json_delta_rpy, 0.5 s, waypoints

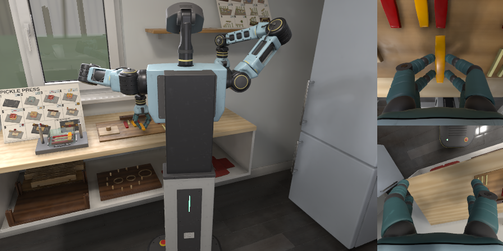R 348 -219 317, 0 0 -100, 0 100 0, 112, tips 19 -66 131, 19 66 131, -19 66 131, -19 -66 131. L 419 228 44, 0 0 -100, 28 -96 0, 17, tips 19 16 131, 19 -16 131, -19 -16 131, -19 16 131. Base. Camera -1078 95 656, 92 -9 -38, -9 -100 1

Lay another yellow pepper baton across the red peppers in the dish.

{"right": {"position": {"x": -0.4, "y": -0.1, "z": 0.1}, "rotation": {"roll": 0.0, "pitch": -0.1, "yaw": 0.0}, "ring": {"ring_x": 0.0, "ring_y": 0.1, "ring_z": 0.0}}, "left": {"position": {"x": -21.2, "y": 65.1, "z": 86.0}, "rotation": {"roll": 0.1, "pitch": 0.1, "yaw": 0.0}, "grip": 0.02, "thumb": {"thumb_x": 0.0, "thumb_y": -2.8, "thumb_z": -0.9}, "index": {"index_x": 0.0, "index_y": 5.8, "index_z": -1.4}, "middle": {"middle_x": 0.0, "middle_y": 5.0, "middle_z": -1.6}, "ring": {"ring_x": 0.0, "ring_y": -5.0, "ring_z": -1.6}}, "base": {"forward": -0.1, "left": -0.1, "turn_left": 0.0}}
